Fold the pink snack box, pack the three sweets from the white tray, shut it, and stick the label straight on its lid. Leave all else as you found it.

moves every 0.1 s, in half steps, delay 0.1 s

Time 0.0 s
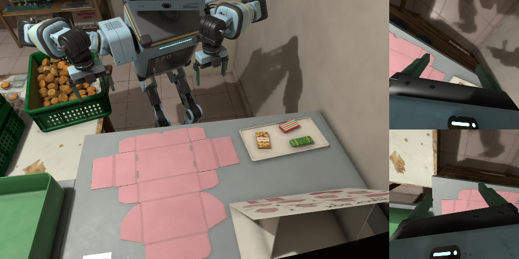C550 R405655426500600499588500548110e344618471 L512659451500600500588500548110e559617510

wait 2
R498502502
R496504502502502498500
R494504503505504494500
R492506503505504494500e489510507
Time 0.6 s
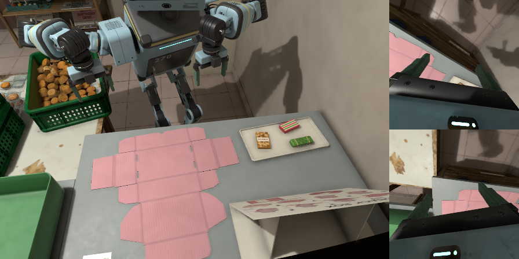C550 R404656427503600501589497546110e343620471 L512659451500600500588500548110e559617510

R489510505507506493500e487512509
R489512509507506491500e485522507
R489514509509506489500e483528506
R489516509511506489500e483530504
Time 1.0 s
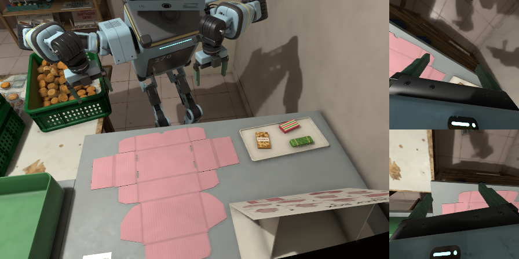C550 R401658428509599506590489542110e339624472 L512659451500600500588500548110e559618510

R491518511511506487500e484534502
R495520514514506485500e482540502
R499522514516506483500e484544500
R505524515516504483500e488544497
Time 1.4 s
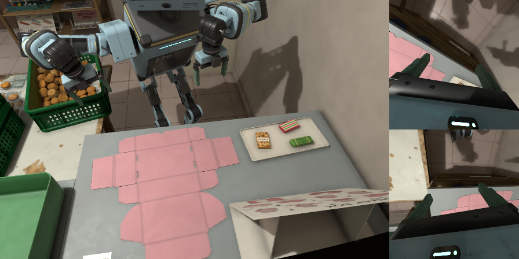C550 R400663431521597515590475536110e335633473 L512659451500600500588500548110e559617510

R509524515518502484500
R514524517520500482500
R522524518520496482500e497552486
R528522519520494482500e504558476
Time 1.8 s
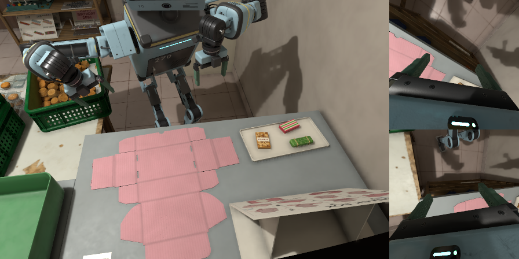C550 R404668434534590529585458532110e334644471 L512659451500600500588500548110e559617510

R534520519520492482500e507556473
R540516520520490484500
R544512522519486486500e520550464
R548508523519484488500e528544459
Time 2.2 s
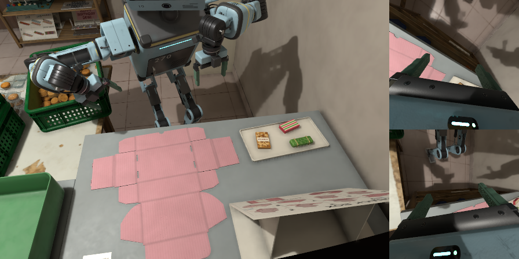C550 R412672439541579545576443531110e337655464 L512659451500600500588500548110e559617510

R555506517517482488500e535536455
R559506510513482491500e543528450
R562508498509484493500e551526447
R570510485502486496500e558520445
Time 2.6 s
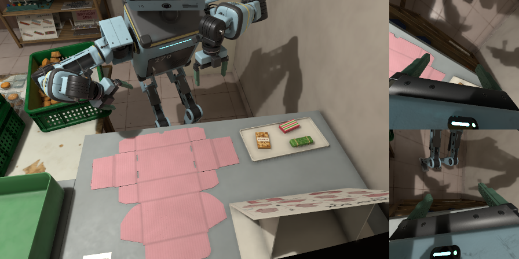C550 R425673441540571558568435534110e346662453 L512659451501600500588500548110e559617510

R577512473494488497500e564508444
R581512470490488501500e570496445
R583510470487490505500e578486445
R583508472483490506500e575476453
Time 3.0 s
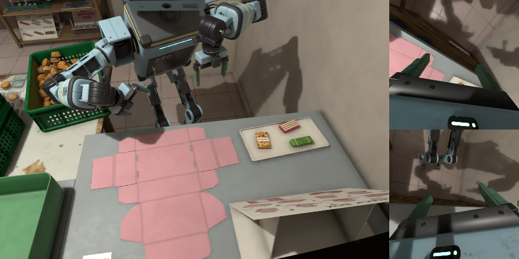C550 R442675435533575557565438544110e362662441 L512659451501600500588500548110e559617510

R581506476481490508500e579468458
R577502477479490510500e576462465
R573498477477492512500e571452473
R566496478475492514500e570446479
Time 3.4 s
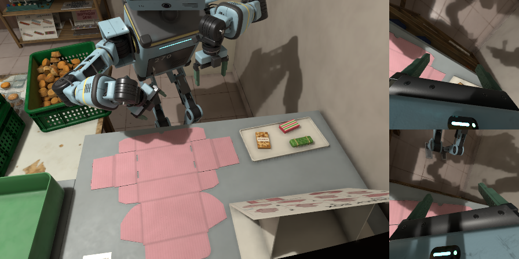C550 R459676429523585547565451558110e379653433 L512659451501600500588500548110e559617510

R558494480473494513500e568444485
R552492479473494513500e559444492 Le498498500
R547488476473496513500e557446498
R538486478473496511500e548446503
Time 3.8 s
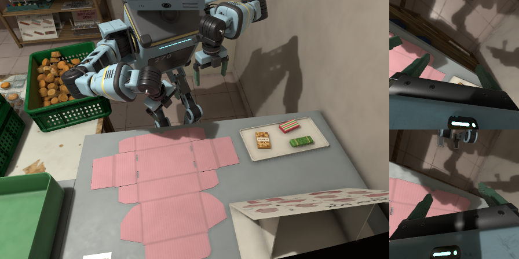C550 R471674425511595530567471569110e393641430 L512659451501600500588500548110e559617511

R532484477473498511500e546444507
R528484479475498512500e541454508
R524484480477498510500e537458510
R518484480481500508500e529462511
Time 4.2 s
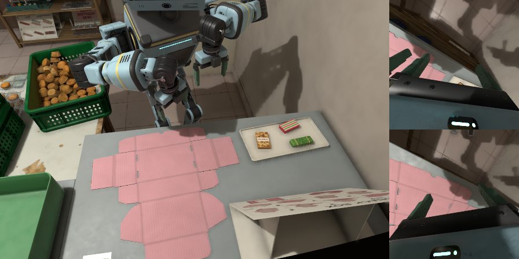C550 R477671420502599511567490574110e403631432 L512659451501600500588500548110e559617511

R514482483483500506500e525466511
R512484485485500507500e521472510
R509488489487500505500e517480508
R505492492492500503500e510488505
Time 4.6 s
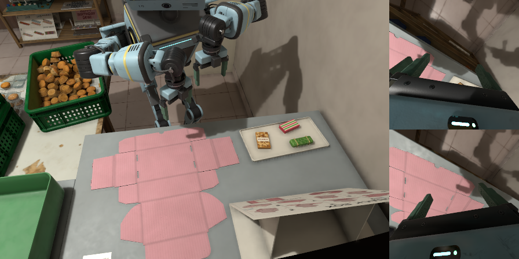C550 R480667417498600500567502574110e407625434 L512659451500600500588500548110e559617511

R502496496494500501500e504490504
R500498498
hold
hold
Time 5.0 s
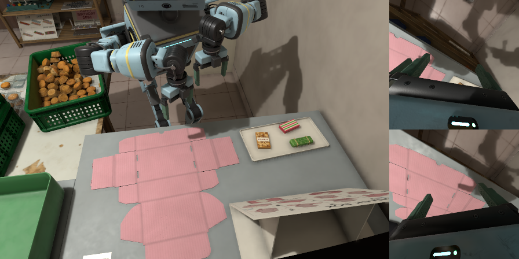C550 R480667416497600497567504574110e408623435 L512659451500600500588500548110e559617511

B502501497
B511506486
B523513469
B535520453
B544525442
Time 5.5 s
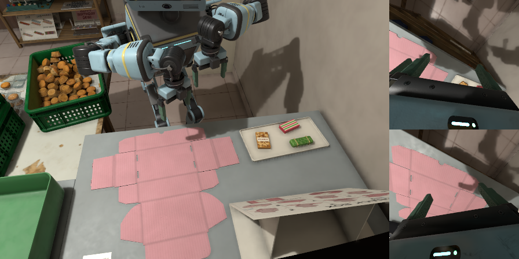C550 R477666411497600497572504569110e406623433 L511659444501600499591500542110e563617496

B549527435
B550527433
B548525437
B541522445
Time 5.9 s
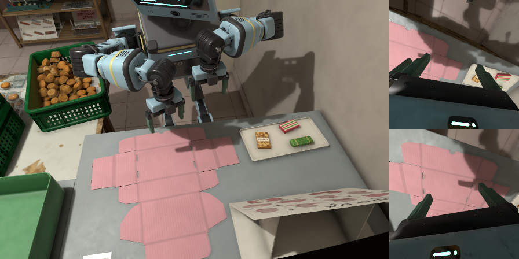C550 R468667394496600498584504554110e402623431 L507659420500600500597500523110e568617461

B531517458
R498498504 B519511474
B507504490
hold
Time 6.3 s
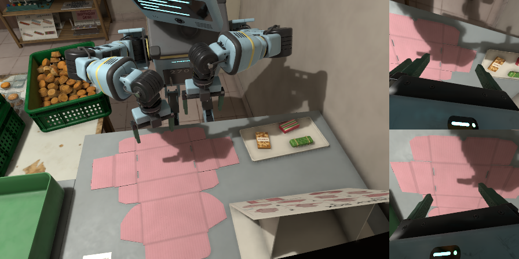C550 R461667385496600499590504544110e400623430 L503659406500600500599500512110e568617445

hold
hold
hold
hold
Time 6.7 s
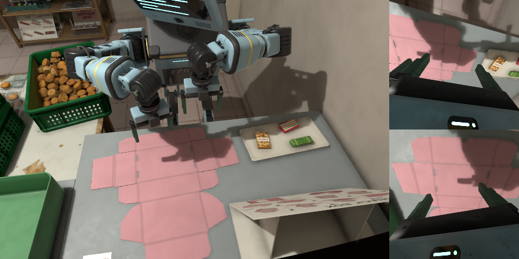C550 R461667386496600499589504545110e400623430 L502659407500600500599500513110e568617446

hold
R500504496500500500495 L498502502500502500500
R505530468 L490510503500516500500
R510556439 L480518504498530498500
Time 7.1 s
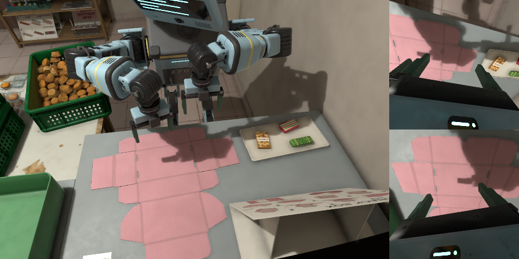C550 R461668385496600499589504545105e401625429 L502659407500600500599500511110e567618445

R512570423 L475522506498536498500
R511570425 L473522507500538498470
R510576443e540538480 L473522507500538498500
R506578460e525536486 L475522508498538500500
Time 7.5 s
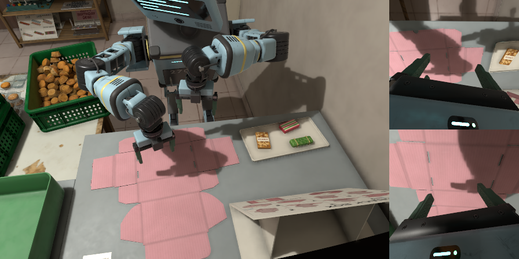C550 R463683369496600500590504544105e411634423 L497664409502600499599498483095e564621443

R502550480 L475522508498538500500
R503518494 L475522506498538498500e484508494
L473522507498538498500
L473522507498538498500
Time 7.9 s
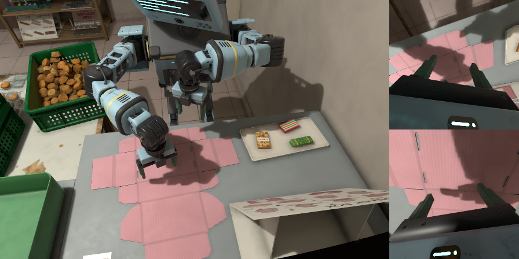C550 R464692365496600499589504544105e413637422 L491669410502600497590497456080e560623442

L475524508500536500500
L475522506500536500500
L473522505498538498500
L473522507498538498500
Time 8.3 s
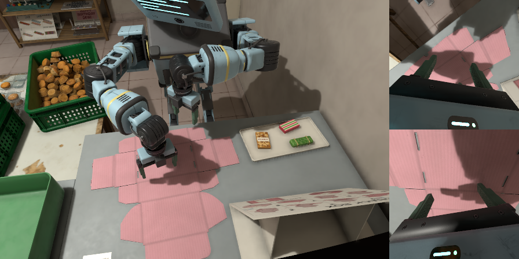C550 R464692365496600499589504544105e413637422 L486674412502600496573496432080e556627440

L473522507498538500500e482508496
L475522508500536500500
L475522508500536498500
L475522506498538498500
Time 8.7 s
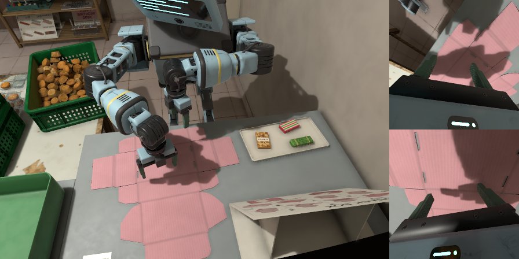C550 R464691366496600499589504544105e413637422 L480679413502600495551494414080e552630439

L475522506498538500500
L475526508498536500500
L479542506498528498500
L485554505500520498500e486520495
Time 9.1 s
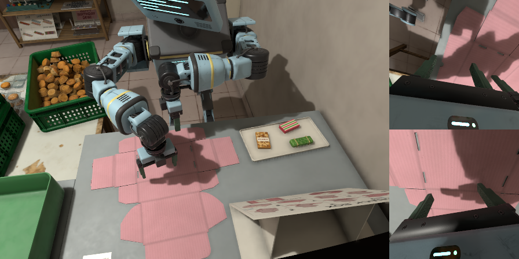C550 R464691366496600499589504544105e413637422 L475685415501600493526493404080e548634437

L494538501500510500500e494516495
Le500506498
R500500500 L500500500
hold
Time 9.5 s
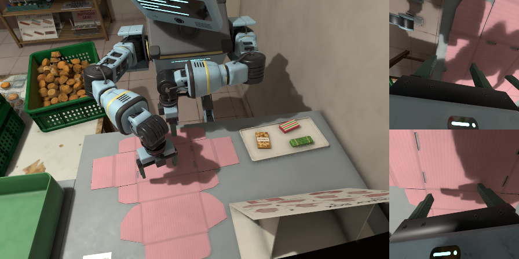C550 R464692365496600499589504544105e413637422 L473691415501600493519492402080e547636437

R500502500 L500504500
R500522500 L503520492
R500542500500502498500 L503536486
R500544500 L503538486
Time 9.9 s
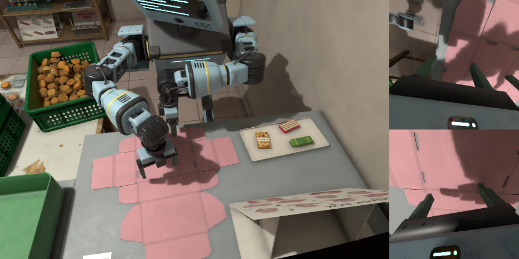C550 R464696366497600499590503544105e412640421 L474695413501600493519493402080e547639436

R500536500 L501532488
R500528500 L503526492
R500524500 L500520496
R500526500 L500512496
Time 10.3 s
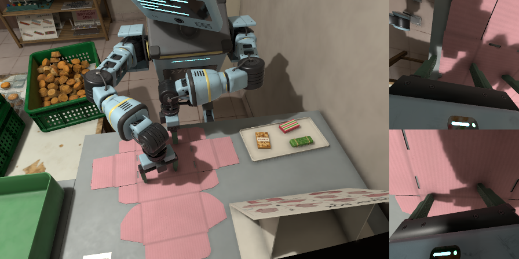C550 R464700365498600499590502544104e411642421 L474700412501600493519492402080e547642436

hold
hold
hold
L503506492
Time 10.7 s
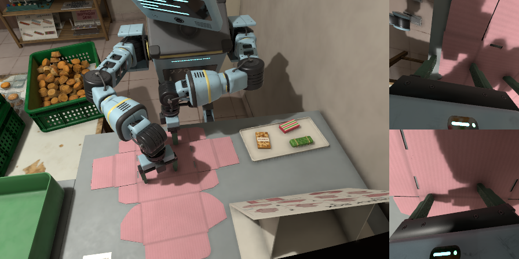C550 R464700365500600499590500544104e411643421 L474701412501600493519493402080e547642436

L503504486
L506504480
L504502480
L504498484
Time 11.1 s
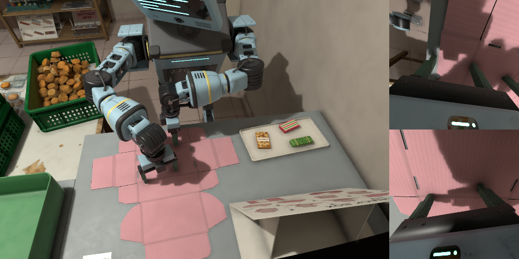C550 R464700365500600499590500544104e411643421 L474701410501600494519494402081e547643436

L503494490
L500492498e502484504
L499496506
L499504506
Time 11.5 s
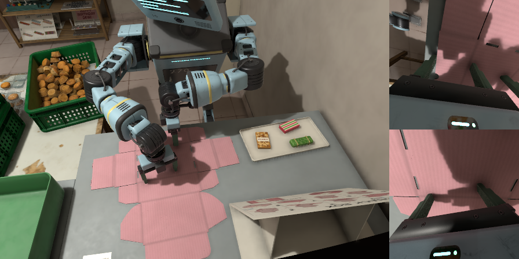C550 R464700365500600499590500544104e411642421 L474700410501600493519493402080e547641436

L500512500
L501508494
L501504492
L504504484
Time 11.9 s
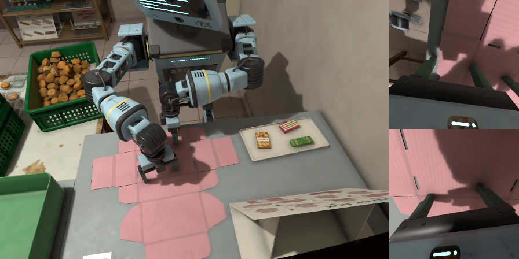C550 R464700365500600499590500544104e411643421 L474701411501600493519493402081e547642436

L504504480
L504504484
L503502486494500499500
L503492486482500496500
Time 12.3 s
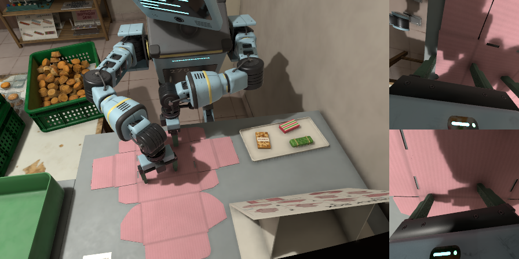C550 R464700365500600499590500544104e411643421 L474701410501600494519493402082e547642436

L503484486468500495500
L503478488460498494500
L503474490459498492500
L503474488461500492500e487454513
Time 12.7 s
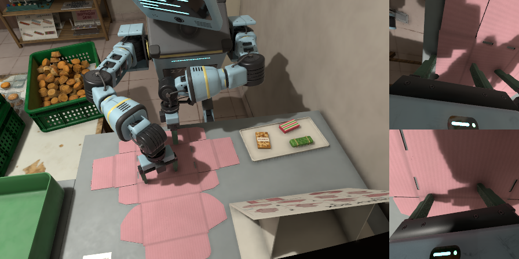C550 R464700365500600499590500543104e411643421 L474697410505596473518472406081e547635437

L503474486463500492500
L504474484466498495500
L504472480472498495493
L504476478482500496500
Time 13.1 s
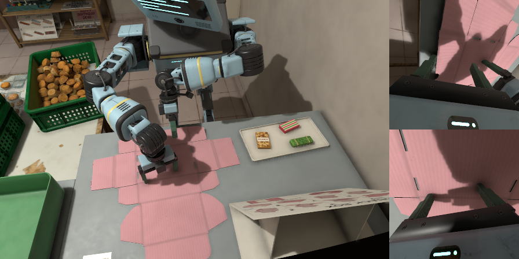C550 R464700365501600499590500543104e411643421 L474692409509587451516450415082e544628440

L504478476490500499494
L506480477
L506480477496500500489
L504482478
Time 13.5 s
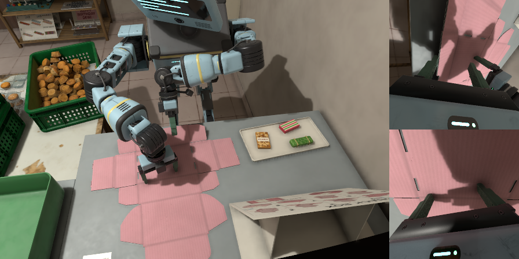C550 R464700365501600499590500543104e411643421 L475688406510584447516446418064e545626440

L504484478498500500489
L504486476
L505490472500498500495
L507496467
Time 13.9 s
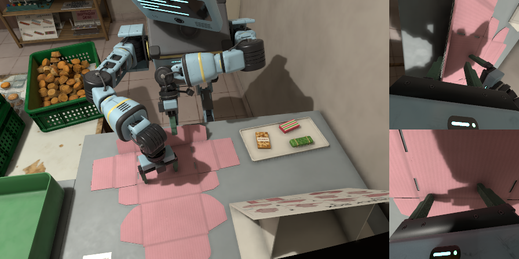C550 R464700365501600499590500543104e411643421 L476684403510584446516445418046e546626440

L508500459502500500494
L511508447e502510496
L512516439e498512496
L512528439
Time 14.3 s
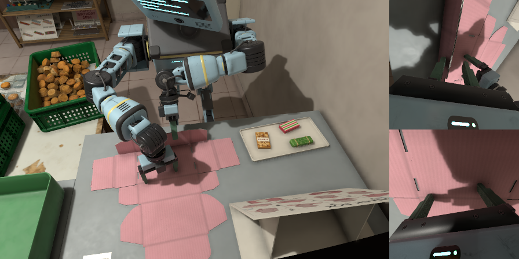C550 R464700365501600499590500543104e411643421 L477685394510585448516447417040e546628439

L511536445
L508528465
hold
L503508490
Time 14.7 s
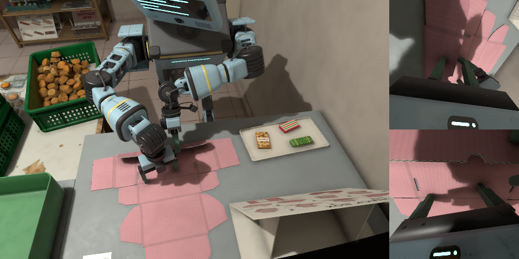C550 R464700365501600499590500543104e411643421 L479689386510585448516447417040e546632438

hold
hold
hold
L505494507514500501500
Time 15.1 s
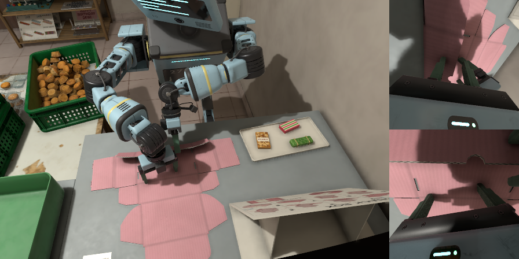C550 R464700365501600499590500543104e411643421 L479689386510585448516447417040e546632438

L508482519528500505500
L505482529531500507500
L501488532533500507500
L495500534533500507500
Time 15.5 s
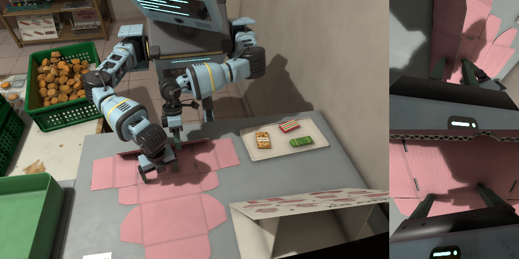C550 R464700365501600499590500543104e411643421 L480686391506594465518465408040e548633438

L493510533534500505500e494512497
L493518531534500505500
L495526528529500507500
L500538518522500504500
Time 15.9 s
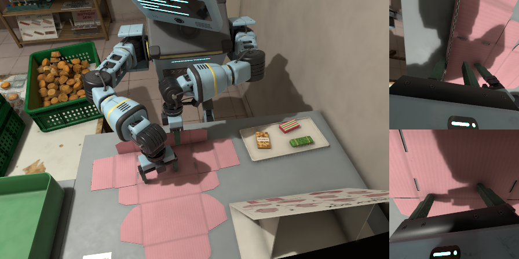C550 R464700365501600499590500543104e411643421 L478689398502599490519489402040e547637437

L503540506516500502500
L502528502510500501500
hold
hold
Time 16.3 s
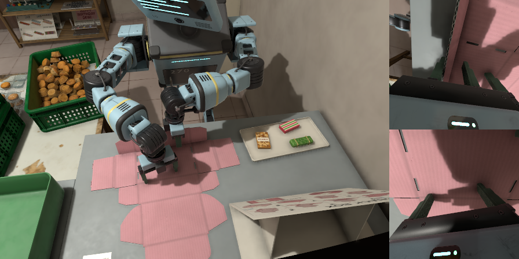C550 R464700365501600499590500543104e411643421 L479695400500600500519500402040e547641436

L502500498500500500460
hold
hold
hold
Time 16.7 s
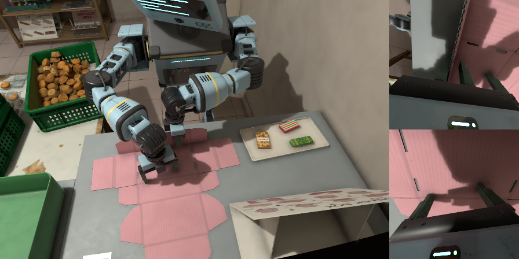C550 R464700365501600499590500543104e411643421 L479695400500600500519500402010e547641436

hold
L500502498
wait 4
L500504496
hold
hold
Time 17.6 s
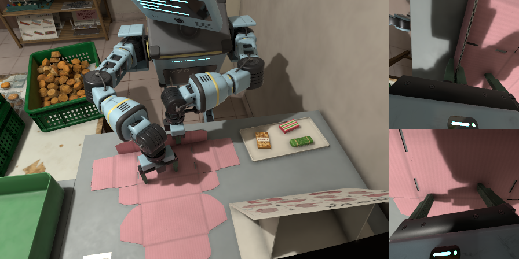C550 R464700365501600499590500543104e411643421 L479695400500600500519500402003e547642436

R494482499499498506500e506480503
R486446495498500504500 L498504498
R471432485493508493500 L496504504
R452452477490516481500 L493504509
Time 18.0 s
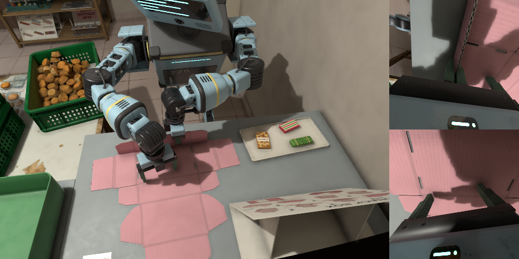C550 R463693364501600498591500542105e408638422 L479695400500600500519500402003e547642436

R438468476488520475500 L488504517500502500500
R434472477487520473500 L486504523
R432470479487520473500e416502534 L484504524e498492502
R432470481489522473500e422502539 L484504524502504500500
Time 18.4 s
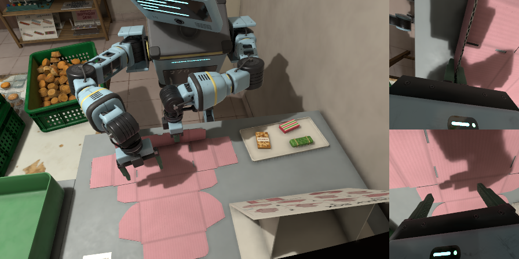C550 R449686359518597487595486529105e390639429 L477695404501600499519499402003e546641436

R432472475487522473500 L486504521
R440476472488518475500 L488504515
R466484481494512483500 L493504507
R489496493
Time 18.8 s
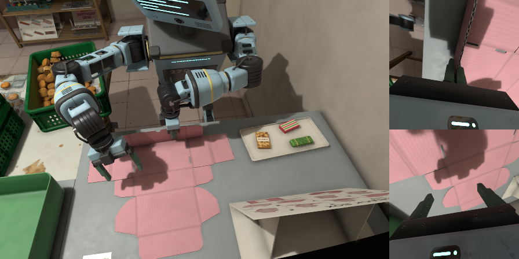C550 R435679354534591475594470517105e379641435 L474695407501600499517499402003e545640436

hold
hold
R486526495501500488500 L500488502
R475550489502500476500 L500474502
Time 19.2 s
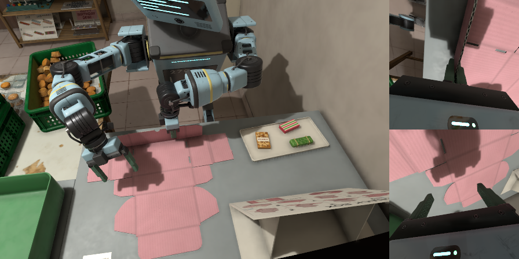C550 R435680354536590474593467516105e378643435 L474695407501600499517499401003e545640436

R479564492504500482500 L498464498
R494560497 L500464498
R502536500500500498500e496510504 L502464500
L502464500
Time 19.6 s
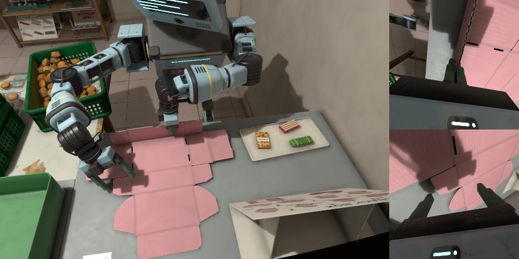C550 R432692353545586476589458515105e375649436 L474688407501600500517500401003e545636437

L498464500
L498468500
L500480500
R504500500
